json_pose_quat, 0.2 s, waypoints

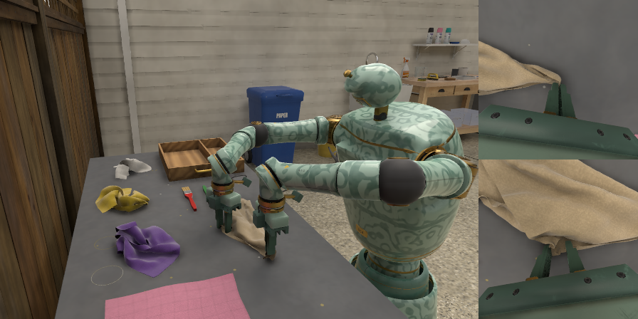R 629 -76 14, 0 1 -100, -42 91 1, 28. L 559 118 41, 0 0 -100, 1 100 0, 2. Base. Camera 886 816 563, -31 -89 -33, -94 33 0
{"right": {"position": [0.629, -0.076, 0.014], "rotation": [0.000, 0.215, -0.977, -0.006], "gripper": 0.028}, "left": {"position": [0.559, 0.118, 0.041], "rotation": [0.001, 0.005, 1.000, 0.002], "gripper": 0.002}, "base": [0.000, 0.000, 0.000]}

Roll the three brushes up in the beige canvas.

{"right": {"position": [0.629, -0.077, 0.010], "rotation": [0.001, 0.215, -0.977, -0.003], "gripper": 0.027}, "left": {"position": [0.559, 0.117, 0.041], "gripper": 0.003}}
